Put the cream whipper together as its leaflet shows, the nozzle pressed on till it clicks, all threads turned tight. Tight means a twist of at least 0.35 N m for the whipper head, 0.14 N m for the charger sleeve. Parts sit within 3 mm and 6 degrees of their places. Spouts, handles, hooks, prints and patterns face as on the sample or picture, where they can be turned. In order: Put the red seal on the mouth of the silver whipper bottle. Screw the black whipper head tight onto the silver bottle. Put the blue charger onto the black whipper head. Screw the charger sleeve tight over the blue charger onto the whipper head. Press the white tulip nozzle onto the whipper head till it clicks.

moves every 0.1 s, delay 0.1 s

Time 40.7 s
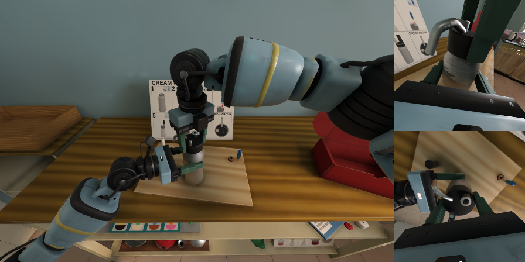C538 R497572320500600500580500560062e571520293 L501584323590514540541500409068e401609253 E500538

L500500500
hold
R500500500500502500500
R500500500500504500500
hold
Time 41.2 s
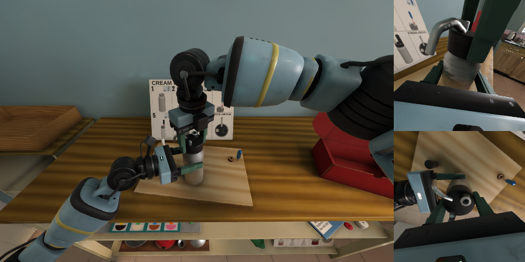C538 R497572320500600500581500559062e571520293 L501584323591514539540500408068e401609253 E500538

hold
hold
R500500501500504500500
R500500501500505500500
hold
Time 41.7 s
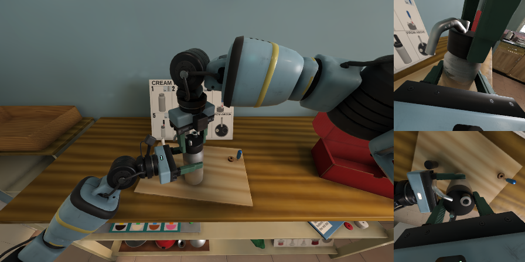C538 R497572320500600499582500558062e571520293 L501584323592514538538500408068e400609254 E500538

hold
hold
L500500501501497500533
hold
hold
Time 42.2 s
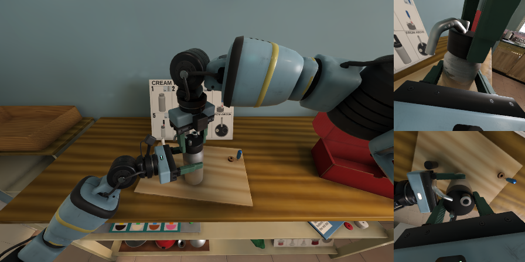C538 R497572320500600500583500556062e571520293 L501584323592514538538500408076e400609254 E500538

hold
hold
hold
R500500500500503500500
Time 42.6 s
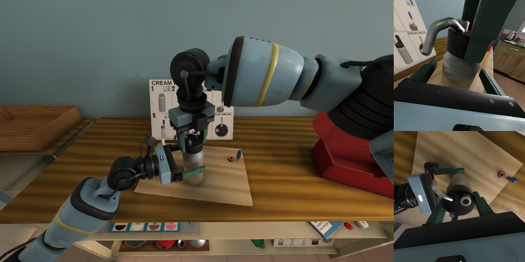C538 R497572320500600500584500555062e571520293 L501584323591513540540500408101e401609254 E500538

R500499500500508500500
R500499500500515499500 L498500500
R500499499500522500500 L496499498
R500499499500530500500 L492499496
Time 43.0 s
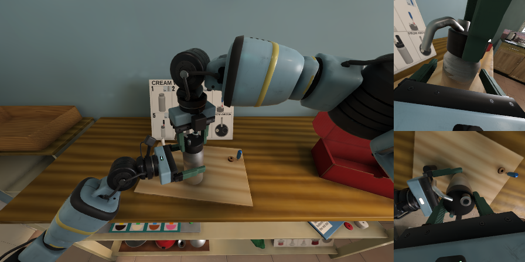C538 R497572320501600500590500544062e570520293 L501584323591513540540500408101e400609253 E500538

R500499500500539500500 L488498495
R500499500500543500500 L484497493
R500499500500544500500 L481498492
R500499500500541500500e498489496 L481498492
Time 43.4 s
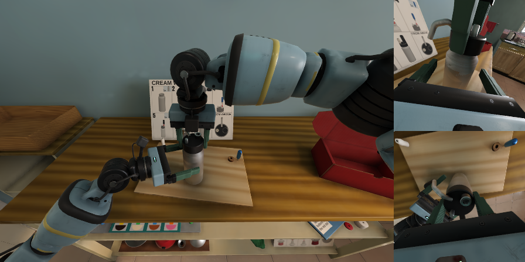C538 R498572320500600500599500490062e571517292 L496583321591514540540500408101e396608250 E500538

R500499500500534499500 L483497493
R500499500500526500500 L487498494
R500499500500518500500 L491499496
R500499500500511500500 L495499498
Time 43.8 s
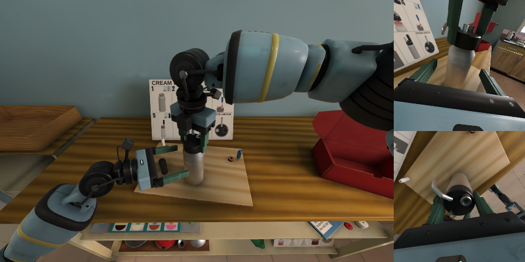C538 R498572320500600500581500441062e570514291 L488582318591513540540500408101e389605246 E500538

hold
hold
hold
hold
hold
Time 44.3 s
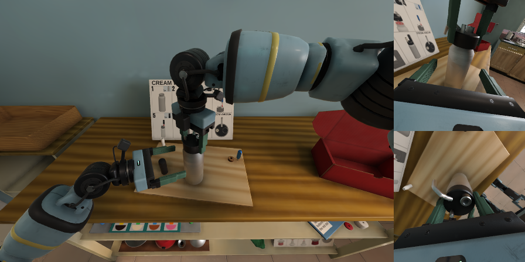C538 R497572320500600500575500434062e570513291 L487582317591513540540500408101e388605245 E500538

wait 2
R500498500500500500522 L497500499498500501460
L493500498497499503460
R500494499 L488500499496495506460
R500490500500499500500 L485501501495491510463
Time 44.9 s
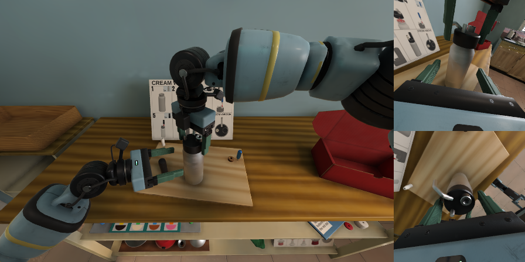C538 R497572320500600500575500434084e570513291 L485582317590518541542499409079e386604245 E500538

R503482501502497501500 L482502502493486513500
R508477502504493502500 L479502503491482515500
R518475506508486503500 L477502504489480516500
R528478510512480503500 L476502504486480516500
